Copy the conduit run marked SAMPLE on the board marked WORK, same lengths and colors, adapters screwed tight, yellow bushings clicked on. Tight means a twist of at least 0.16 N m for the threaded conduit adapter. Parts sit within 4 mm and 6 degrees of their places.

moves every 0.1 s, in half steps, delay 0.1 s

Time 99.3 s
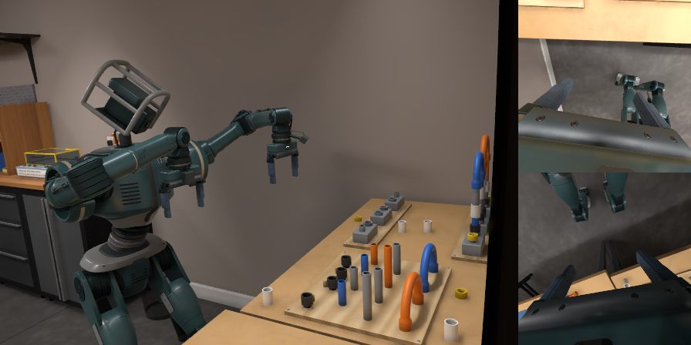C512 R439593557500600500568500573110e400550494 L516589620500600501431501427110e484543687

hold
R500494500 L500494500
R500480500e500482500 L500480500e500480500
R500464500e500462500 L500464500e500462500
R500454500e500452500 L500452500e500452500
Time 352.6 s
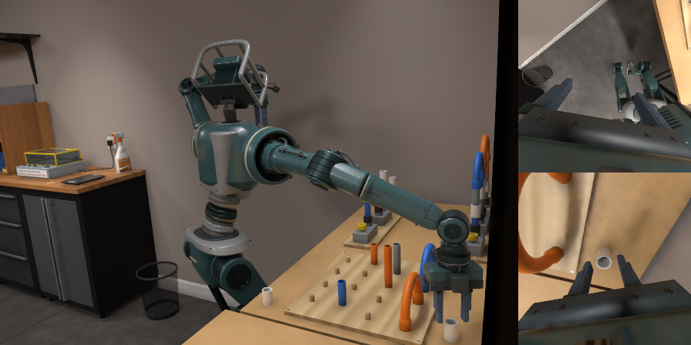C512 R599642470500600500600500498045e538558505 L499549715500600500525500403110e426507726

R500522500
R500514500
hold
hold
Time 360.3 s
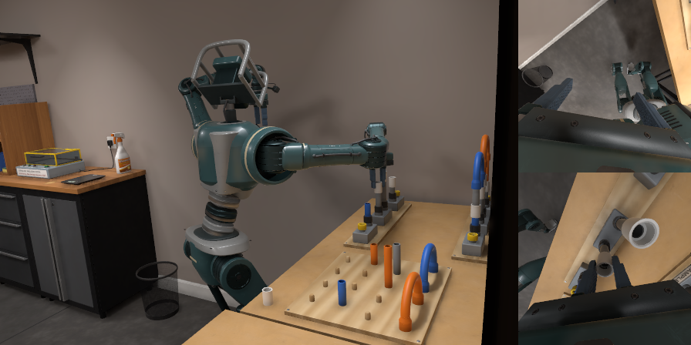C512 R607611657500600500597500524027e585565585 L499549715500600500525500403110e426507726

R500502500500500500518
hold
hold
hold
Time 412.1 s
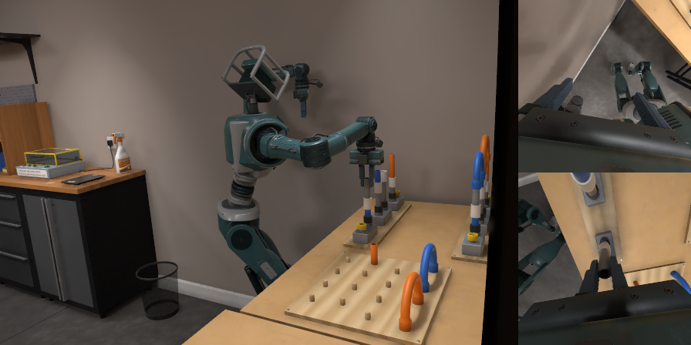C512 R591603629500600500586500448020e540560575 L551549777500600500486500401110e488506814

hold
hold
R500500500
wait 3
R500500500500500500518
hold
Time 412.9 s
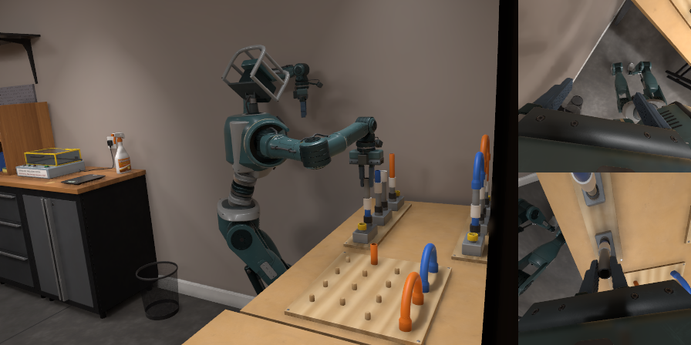C512 R591603629500600500586500448020e539560575 L551549777500600500486500401110e488506814

hold
hold
R500492500
R500470500
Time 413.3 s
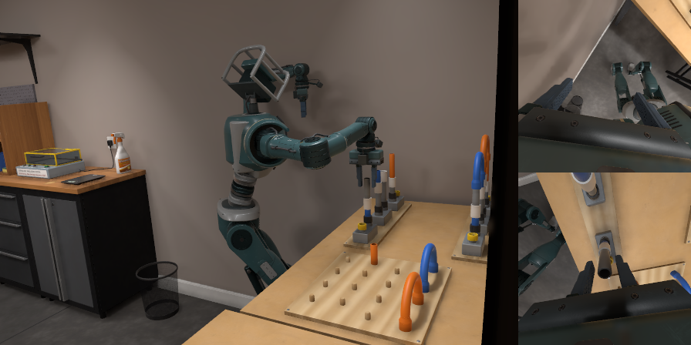C512 R591603629500600500586500448038e539560575 L551549777500600500486500401110e488506814

R499450491
R496444471
R492462443499500502500
R487500422
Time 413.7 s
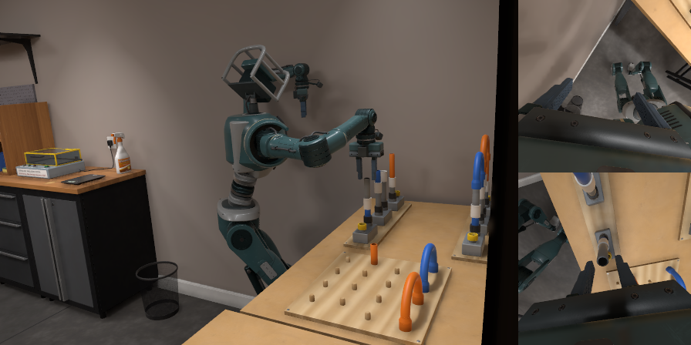C512 R590594627500600500586500448038e539558574 L551549777500600500486500401110e488506814

R484534410
R483550405
R483552405
R484552408
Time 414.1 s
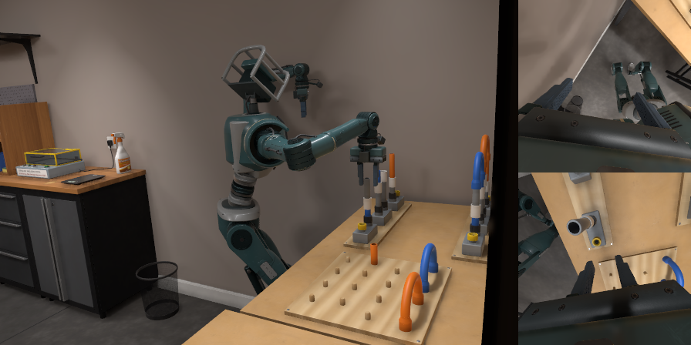C512 R587598609499600500586501448038e525559569 L551549777500600500486500401110e488506814

R484552408
R484552410
R484552410
R484554410
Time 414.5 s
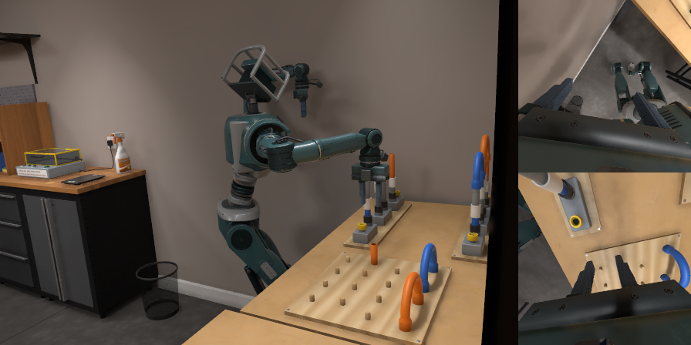C512 R584609590499600500586501448038e512559567 L551549777500600500486500401110e488506814

R484554414e473502498
R488556427
R492550443
R494538466
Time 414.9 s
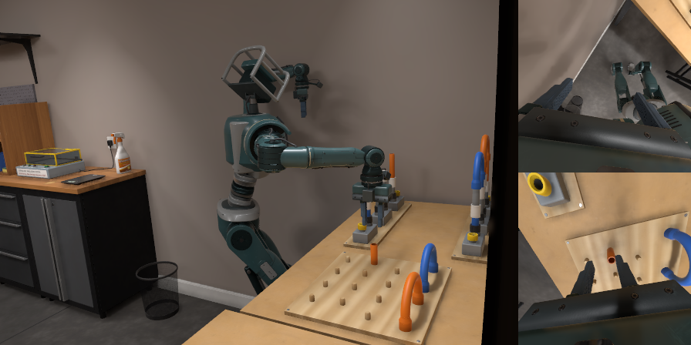C512 R581621572499600501586501448038e507559567 L551549777500600500486500401110e488507814

R495526485
R500512496
R501504498
hold
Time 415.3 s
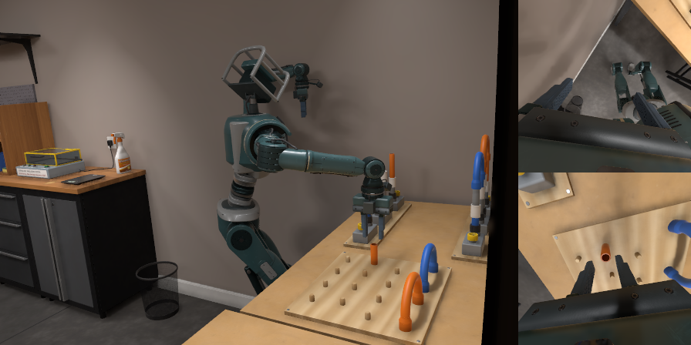C512 R581627567500600500585501448038e506559567 L551549777500600500486500401110e488507814

hold
R500522500
R501542498498500499500
R499552497
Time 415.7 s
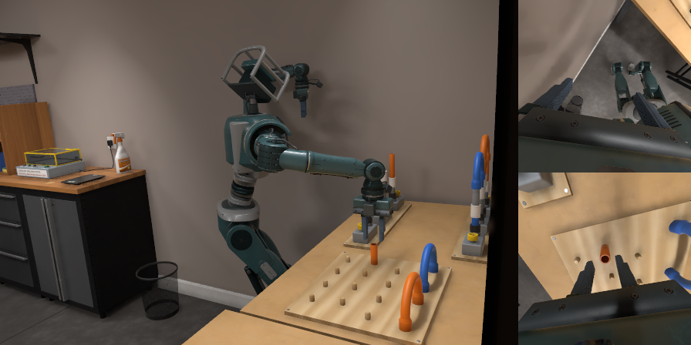C512 R581630567500600500585500448038e507559567 L551549777500600500486500401110e488507814

R499550497
R500540500
R500526500
R500514500
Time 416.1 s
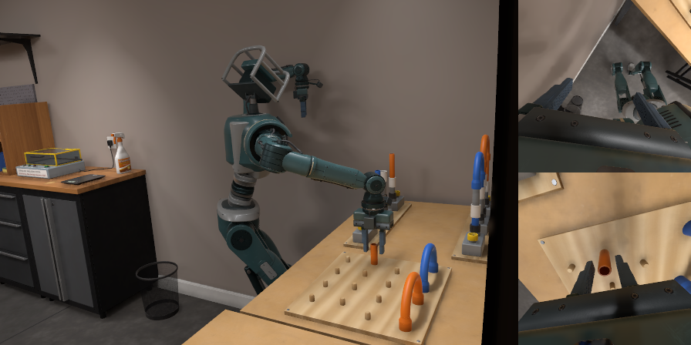C512 R581640567500600500585500448038e509559567 L551549777500600500486500401110e488507814

hold
hold
hold
R500498500500500500462
hold
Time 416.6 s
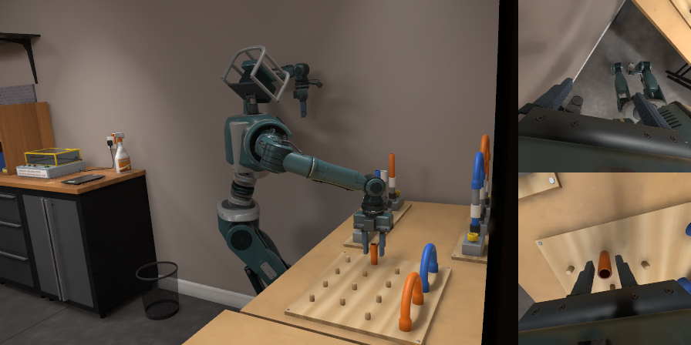C512 R581641567500600500585500448038e510559567 L551549777500600500486500401110e488507814

hold
hold
hold
hold
R500486500
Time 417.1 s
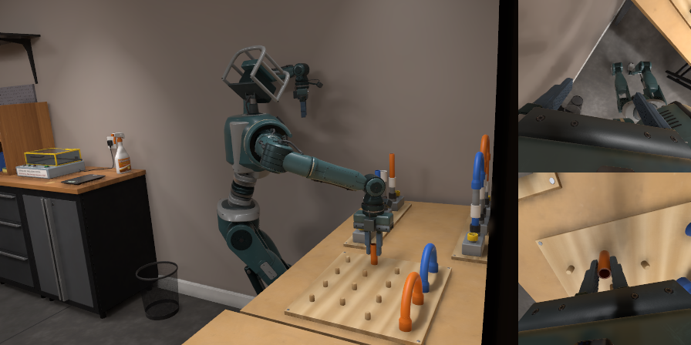C512 R581641567500600500585500448020e510559567 L551549777500600500486500401110e488507814

R500460500
R512438509
R528426526502500501500
R546430546
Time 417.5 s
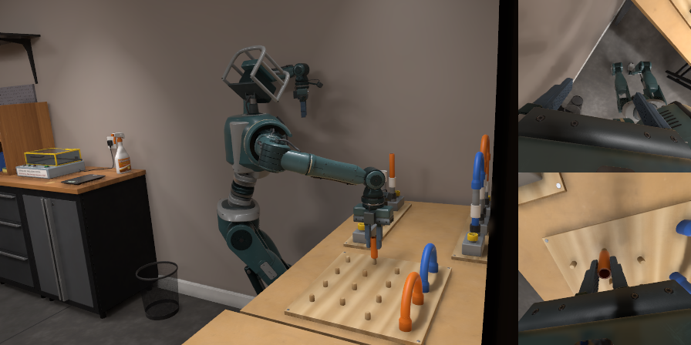C512 R581633567500600500585500448020e508559567 L551549777500600500486500401110e488507814

R560442560
R565454570
R565458575
R560458577e570504512
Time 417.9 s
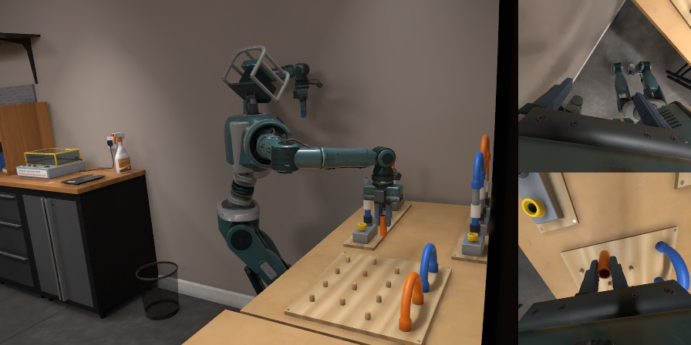C512 R593620579500600500586500448020e518560568 L551549777500600500486500401110e488507814

R557458580e570496519
R553458585e569494521
R549460588e572496526
R545460588e570496529
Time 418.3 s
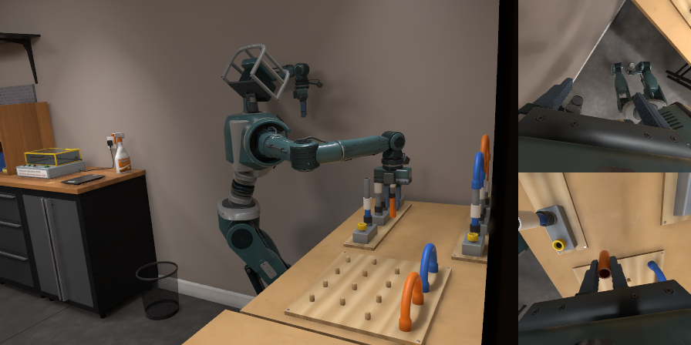C512 R604611596500600500586500448020e533560572 L551549777500600500486500401110e488505814

R540458591e566494534
R535458593501500498500e561490537
R528458594e561484541
R522458597
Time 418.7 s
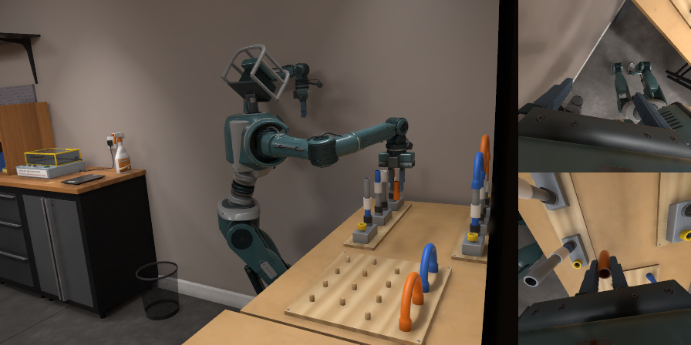C512 R613602615500600500585500448020e547559579 L551549777500600500486500401110e488506814

R518458597
R514458598
R507458597
R502458600
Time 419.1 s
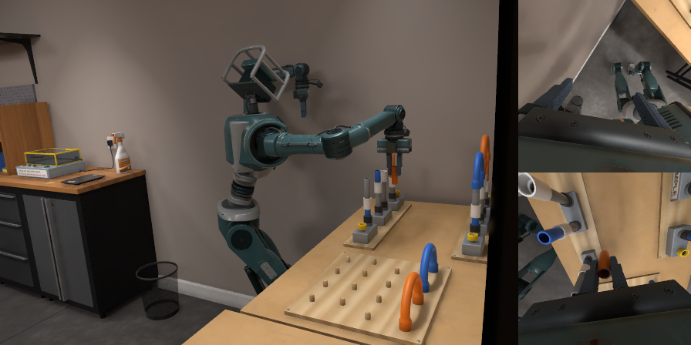C512 R617594635500600500586500448020e560556589 L551549777500600500486500401110e488506814

R498460600
R495464595e537462555
R492472587e528460550
R490488569e520474538
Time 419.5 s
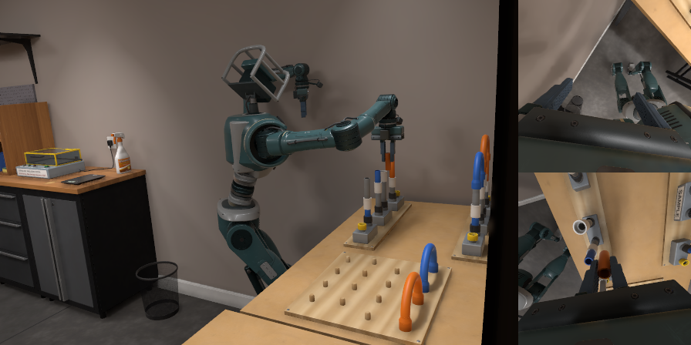C512 R616585656500600500586500448020e569550601 L551549777500600500486500401110e488506814

R492506542e513496522
R496510520
R500508506
R499504502
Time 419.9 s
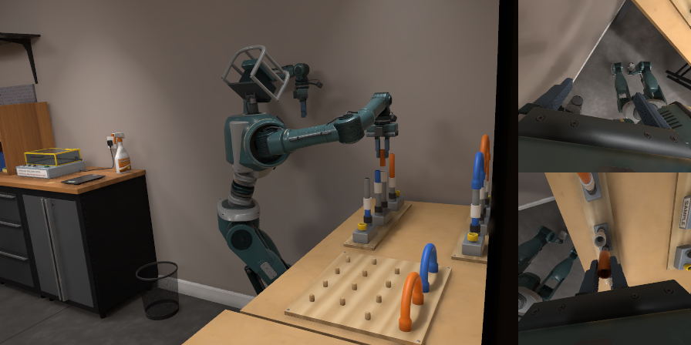C512 R615585666500600500586500448020e572547606 L551549777500600500486500401110e488506814

hold
hold
hold
R505510510
R509518521
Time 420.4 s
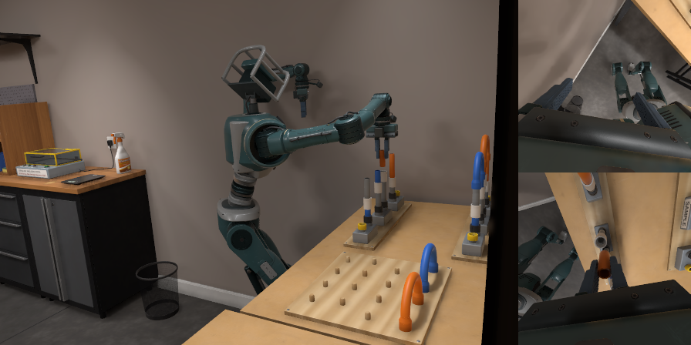C512 R614585667500600500586500448020e572548606 L551549777500600500486500401110e488506814

R508520524
R507516520
R504512512
R502512507
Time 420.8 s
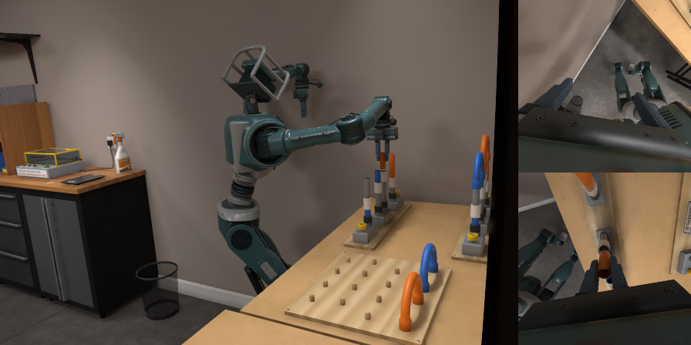C512 R616589671500600500586500448020e574549610 L551549777500600500486500401110e488506814

R501516503
R500520500
R500514500
hold
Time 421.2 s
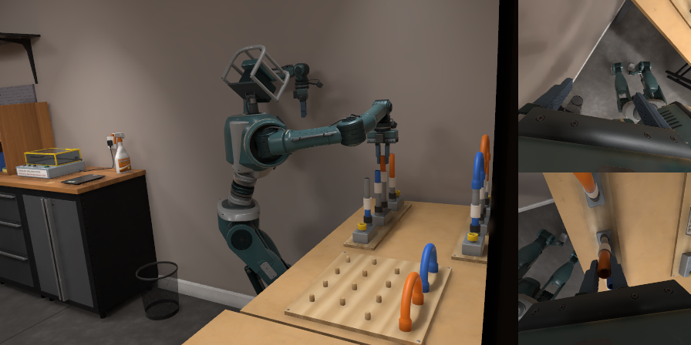C512 R616592672500600500586500448020e575550610 L551549777500600500486500401110e488506814

hold
R500510500
R500518500
R501520498
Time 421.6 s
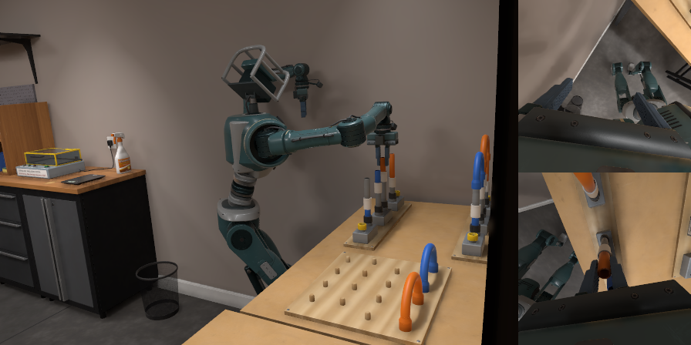C512 R616594672500600500586500448020e575551610 L551549777500600500486500401110e488506814

R501514498
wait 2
R500506500
hold
R500500500
hold
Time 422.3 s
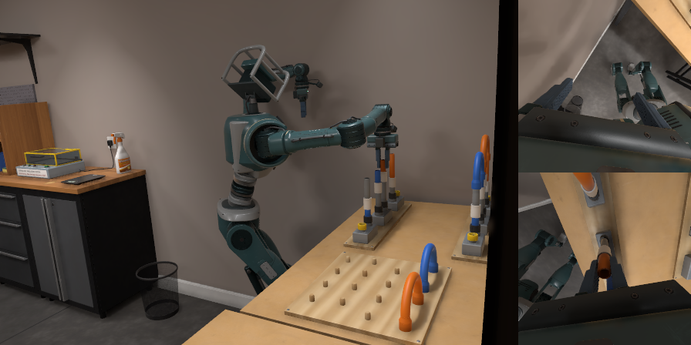C512 R616596672500600500586500448020e575552610 L551549777500600500486500401110e488506814

hold
hold
R500500500500500500518
hold
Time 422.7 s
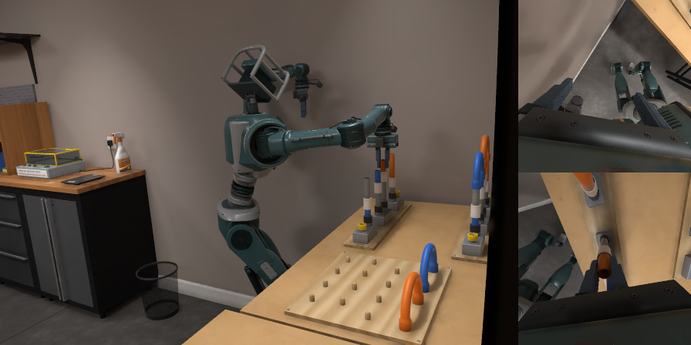C512 R616596672500600500586500448020e575552610 L551549777500600500486500401110e488506814

hold
hold
R500498500
R500480500
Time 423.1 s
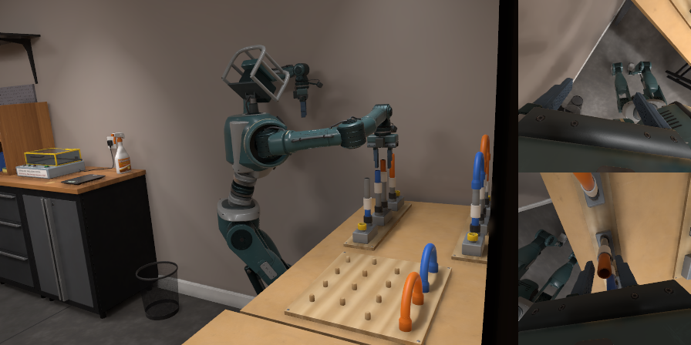C512 R616596672500600500586500448038e575552610 L551549777500600500486500401110e488506814

R498456499
R490442481
R477444459
R463470430
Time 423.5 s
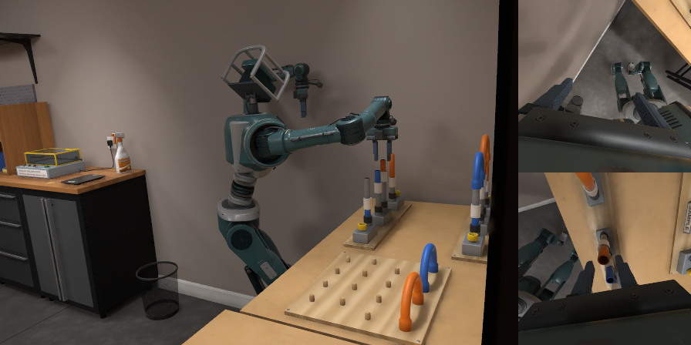C512 R615587669500600500586500448038e574549609 L551549777500600500486500401110e488506814

R451496412
R445512404
R445516404
R446518402
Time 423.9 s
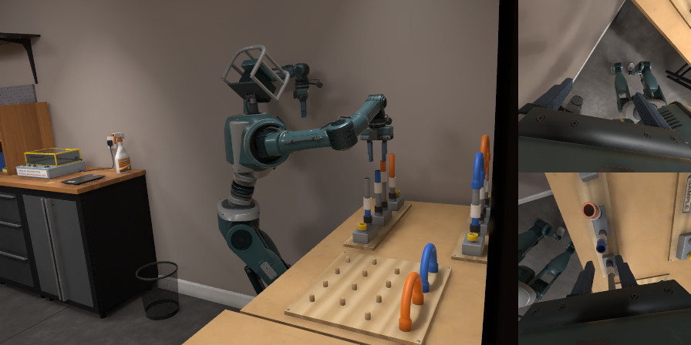C512 R605586651500600500586500448038e564550594 L551549777500600500486500401110e488506814

R446518402
R448518402
R447522404
R446526406
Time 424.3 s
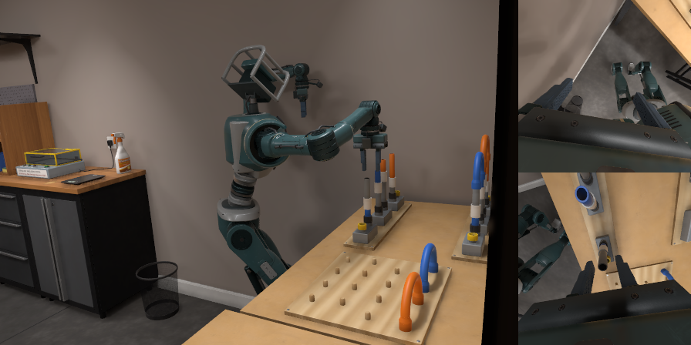C512 R594590630501600500586500448038e546555579 L551549777500600500486500401110e488506814

R448530407
R450536408
R450540408
R449544409
